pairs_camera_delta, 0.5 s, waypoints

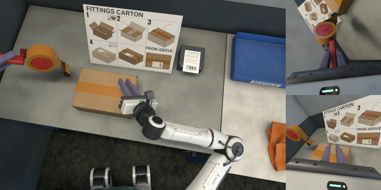R -75 -51 830, -42 -60 68, 86 -2 51, 20. L -495 -141 781, 45 -58 68, -47 49 74, 22. Base. Camera 995, 0 -27 -96

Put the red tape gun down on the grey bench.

R: position x=+90 y=-36 z=+34 rotation rx=-3.3 ry=-16.6 rz=+14.1 grip=+10 | L: position x=+15 y=+5 z=+41 rotation rx=-6.4 ry=+10.0 rz=-19.0 grip=-22 | base forward=+0 left=+0 turn_left=+0.0
